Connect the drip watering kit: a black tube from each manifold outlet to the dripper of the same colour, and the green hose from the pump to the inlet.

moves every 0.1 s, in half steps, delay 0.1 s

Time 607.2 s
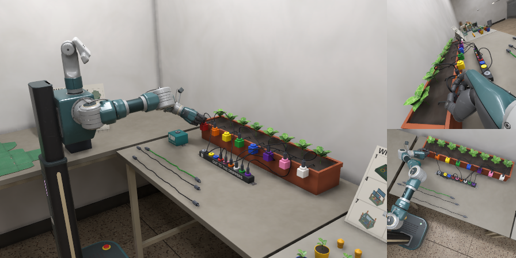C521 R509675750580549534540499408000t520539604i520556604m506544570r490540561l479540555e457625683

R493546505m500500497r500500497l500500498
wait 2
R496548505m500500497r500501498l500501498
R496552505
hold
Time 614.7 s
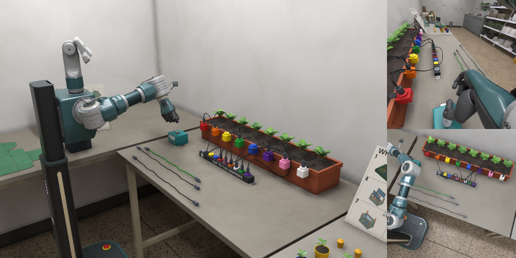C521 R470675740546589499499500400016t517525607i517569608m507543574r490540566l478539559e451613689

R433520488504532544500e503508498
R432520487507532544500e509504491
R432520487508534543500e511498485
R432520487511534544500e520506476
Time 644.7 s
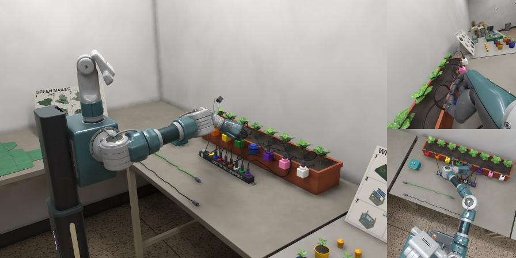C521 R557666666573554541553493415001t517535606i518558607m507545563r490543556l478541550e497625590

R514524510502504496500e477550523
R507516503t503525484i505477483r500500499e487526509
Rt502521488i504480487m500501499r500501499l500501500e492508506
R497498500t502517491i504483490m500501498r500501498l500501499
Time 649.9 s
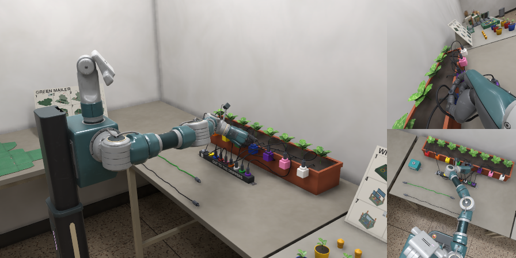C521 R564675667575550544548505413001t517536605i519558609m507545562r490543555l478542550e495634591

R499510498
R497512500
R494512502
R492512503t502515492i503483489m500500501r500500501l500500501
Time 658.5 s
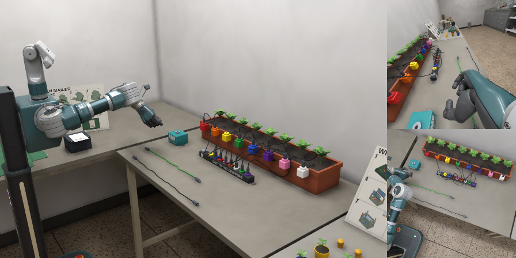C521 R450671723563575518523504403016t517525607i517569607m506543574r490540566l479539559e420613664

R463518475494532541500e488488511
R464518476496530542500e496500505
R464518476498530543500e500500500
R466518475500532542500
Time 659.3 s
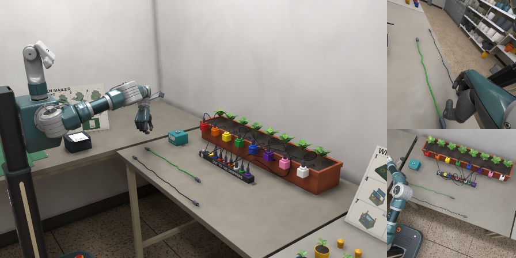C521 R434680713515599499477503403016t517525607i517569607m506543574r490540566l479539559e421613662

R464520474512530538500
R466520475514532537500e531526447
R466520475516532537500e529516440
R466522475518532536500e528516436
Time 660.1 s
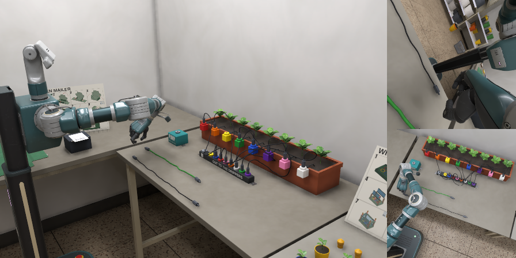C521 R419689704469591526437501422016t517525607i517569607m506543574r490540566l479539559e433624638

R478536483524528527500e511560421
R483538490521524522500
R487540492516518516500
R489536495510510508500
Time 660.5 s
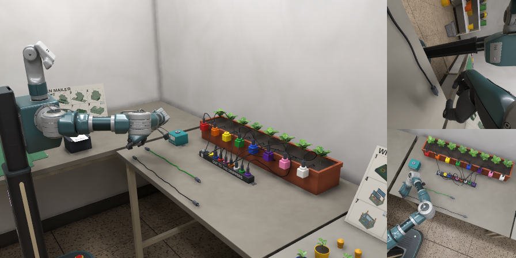C521 R415696702460579548423500436016t517525607i517569607m506543574r490540566l479539559e436634622

R493530497505504504500
R497516500
hold
hold
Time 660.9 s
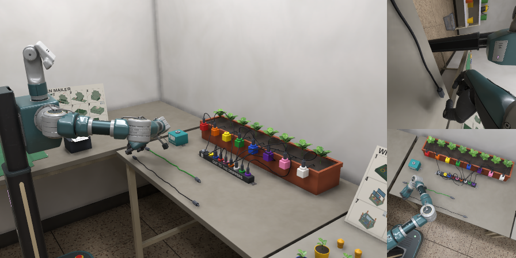C521 R413702701460574553420499440016t517525607i517569607m506544574r490540566l479539559e435639619

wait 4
R500498500
hold
hold
R497500500
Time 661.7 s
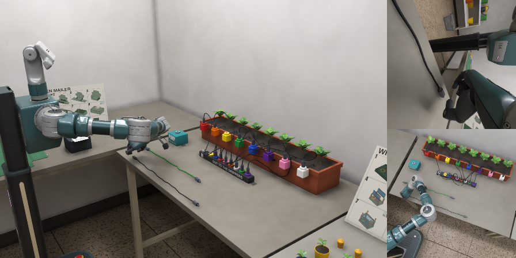C521 R414702701460574553420500440016t517525607i517569607m506543574r490540566l479539559e435639619

hold
R497506500502502499500
R494518499502504496500
R494530499502506496500
R493534500500506497500
R494530499502504499500
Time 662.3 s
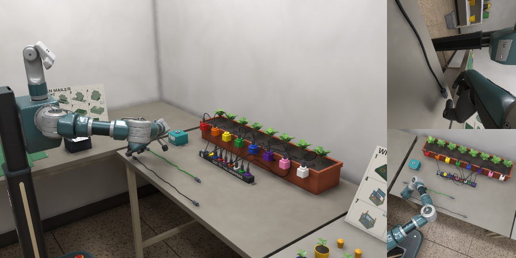C521 R414705701462575555419502442016t517525607i517569607m506543574r490540566l479539559e435640618

R496524501
R497514500
hold
R497502500
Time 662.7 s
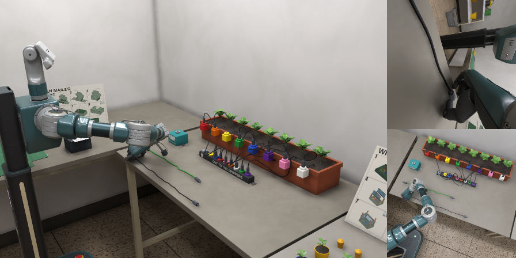C521 R413710701463574556418502443016t517525607i517569607m506543574r490540566l479539559e435643618

hold
Ri500500501
Rt500502500i500498501
Rt500504500i500496501
R497502502t501504500i501495501
Rt501504500i501495500
Ri500495500
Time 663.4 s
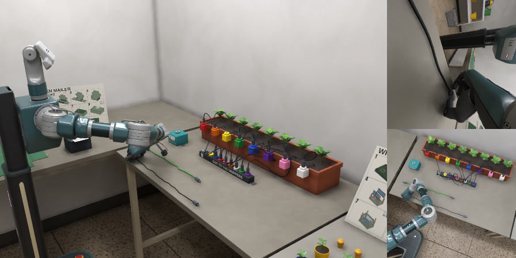C521 R413710701463574556418502443012t517528607i517566608m506543574r490540566l479539559e435643618

Rt500502500i501495500
Rt500502500i501495500
Rt500502500i501495500
Rt500503500i500495501
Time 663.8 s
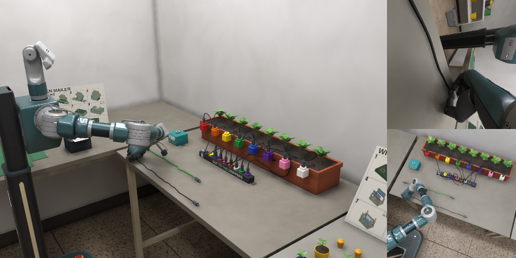C521 R413710701463574556418502443007t517531607i518562607m506543574r490540566l479539559e435643618

Rt500501500i500500501
Rt501509495i501492495m500500499r500500499l500500499
Rt503519489i504483489m500500497r500500497l501500497
Rt504525483i506477482
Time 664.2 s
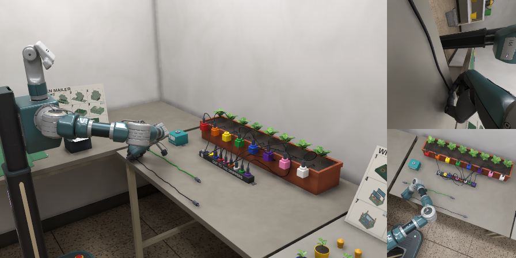C521 R413710701463574556418502443004t517533606i518560607m506543574r490540566l479539559e435643618

Rt503524485i505478484m500500497r500500497
R497500500t503524485i505477484m500500497r500500497l501500498
R497492500m500500497l500500498
R497484500m500500497r500500497l500500498
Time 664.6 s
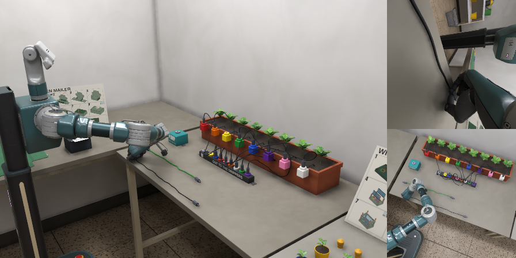C521 R413710701464574556418502443001t519535605i519558607m506543570r490540562l479539556e435643618

R497470500t502522486m500500497r500500497l500500498
R497462500t501518489i504481487m500500497l500501498
R498470501t500514492i503484490m500500497r500501497l500501498
Rt499509495i502488493m500500497l500501498
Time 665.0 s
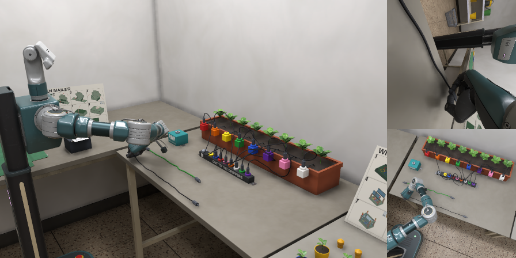C521 R413705701464574556418503443000t519535606i519558607m506544566r490540559l479539553e435641617

Rr500501498l500501498
Rt500510495m500501498r500501499
hold
R502490499499500498500
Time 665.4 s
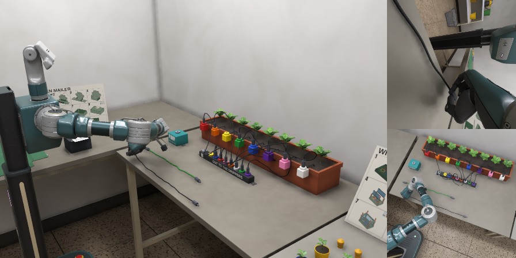C521 R413704701464574556418502443001t518534606i518558607m506544563r490541557l478541551e435640617

R509476499496498498500m500501500r499502499l500501500
R522460499491494494500
R533452499481488487500
R546452499473482480500
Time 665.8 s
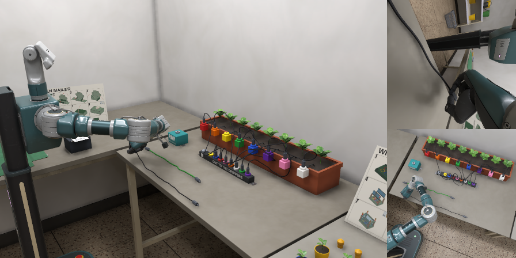C521 R415700701464576553419502442002t518534606i518558607m506545562r490543556l478542551e436637618

R558452499469476473500t501512494i503487492e496442574
R568456499466474470500t501515492i503485490e489444581
R574462497467472467500t501517490i504482488e483448583
R577472495466472465500t502520488i505480486e478466579
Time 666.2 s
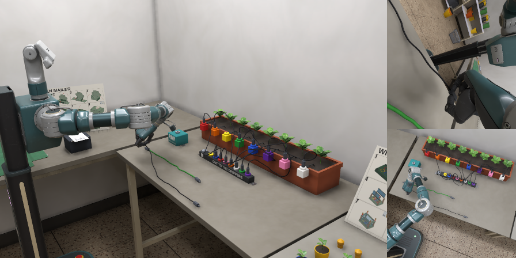C521 R427690700471590532429501430002t518535606i518558607m506545562r490543556l478542551e435626630

R580476495469474463500t502522487i505478484e475466579
R580480495471474462500t503524484i506477481e470464580
R581482494472472461500e469470573
R581486494474472460500e469482563
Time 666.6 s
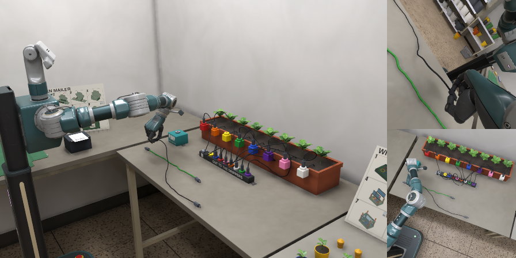C521 R444686697490599507443500418002t518535606i518558607m506545562r490543556l478542551e430619645

R581490494477472460500e474496553
R581492494478472459500e479506539
R581494494480472458500e482508530
R582496491483470455500e488502525
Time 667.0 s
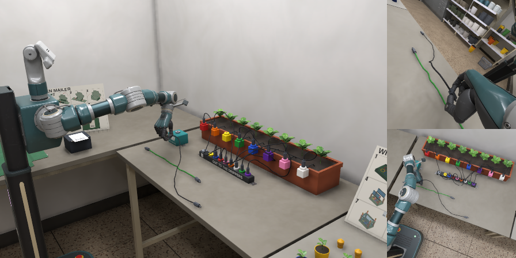C521 R462683695516598490459498409001t519535605i518558607m506545562r490543556l478542551e426616656

R583496493485470454500e490502517
R582498491487470453500e501514504
R582502491488470455500e507524495
R582508491491470455500e513534484
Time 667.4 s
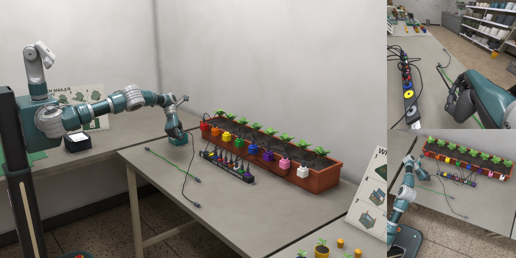C521 R480681693547587485477496403001t519535605i518558607m506545562r490543556l478542551e424617659

R581512494493470456500e514540478
R579520494496470456500t501523485e517550476
R574528494498470455500e517556476
R565536496500474461500
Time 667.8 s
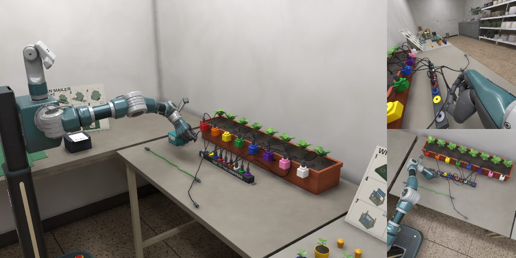C521 R498682691573568492495494400001t519535605i518558607m506545562r490543556l478542551e427623655

R555540498500482473500e500564497
R539540500500488483500
R524536500
R512524499
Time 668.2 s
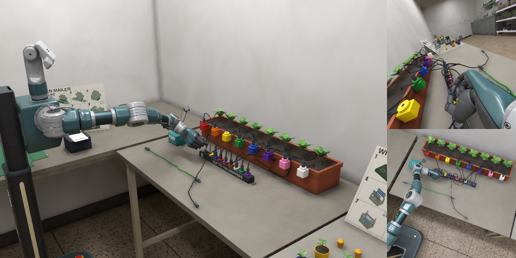C521 R511689691585552502506493400001t519535605i518558607m506545562r490543556l478542551e428634653

Rt500520488i505479483
Rt499516492i504482487m500501498r500501498l500501499
R497498500t498511494i503486490
Rt498509496i503487492m500500499r500501499l500500499
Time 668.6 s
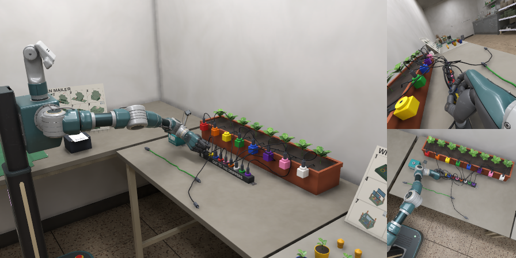C521 R512692691586551503507493401001t519535606i519558607m506546562r490543555l478542551e427637654

Rm500499501
R500502497499500498500
R506506491496500498500
R510508486493502497500e492530503
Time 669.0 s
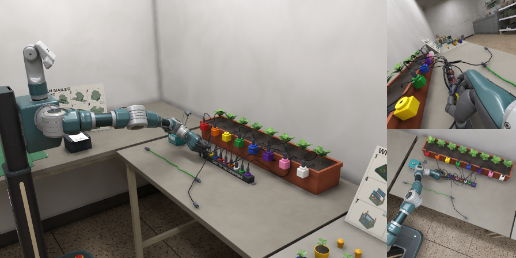C521 R513692691586551503508493401002t517534606i518558608m506545561r490544555l477542550e427638654

R508508484493502497500i503488491m500500501r500500501l501500501
R507510485
R506510491498500497500
R500510497
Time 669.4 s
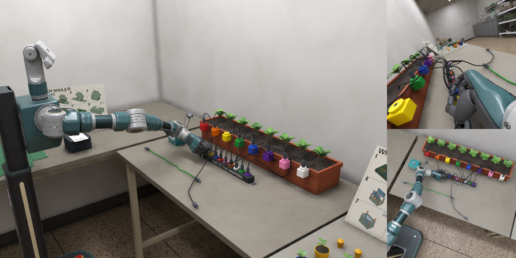C521 R515694688587550500506489401002t517534606i518558607m506545562r490544555l478542550e426642654

R496510501t502513493i502488493
R496512501t502515492i503486493
R495514503t502518490i502484490
Rt502520488i501482488
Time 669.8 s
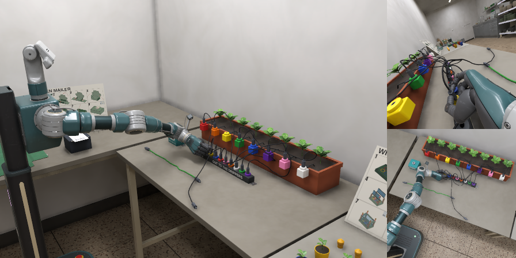C521 R516696688587549500506489401002t518534606i521557607m506545563r490544556l478542550e425644656

Rt502522487i504479486
Rt502524485i504477483
Rt503525483i505475481
hold
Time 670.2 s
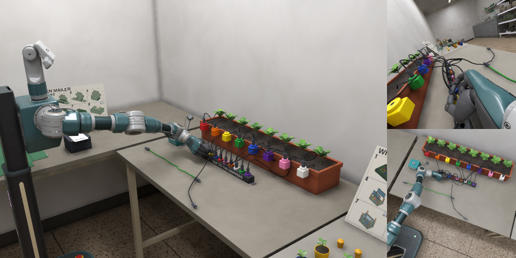C521 R516696688587549500506488401001t519536605i519558608m506545563r490544556l478542550e425645656

hold
hold
hold
hold
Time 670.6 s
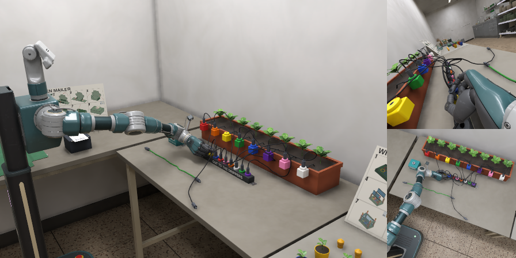C521 R516697687587549500506488401000t520536605i519558608m506545563r490544556l478542550e425645656

hold
R492512506
R491520509
R491526511
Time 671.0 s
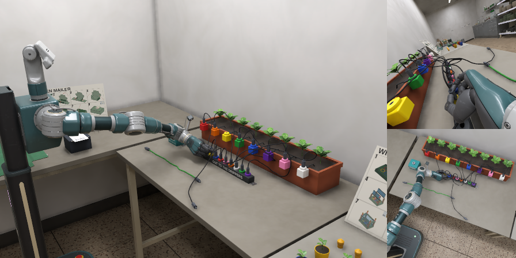C521 R516697688587549499506488401000t520537605i519559608m506545563r490544556l478542550e424645656

R489532512
R490536514
R489538512
R488536511t500522486
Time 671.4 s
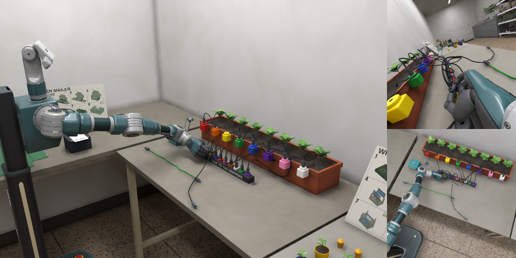C521 R516698688588548499505488401000t522539603i519560608m506545563r490544556l478542551e422648659

hold
hold
R490524507t500519489i506472481
R491516504t499513493i504478486m500499503r500498502l501499502
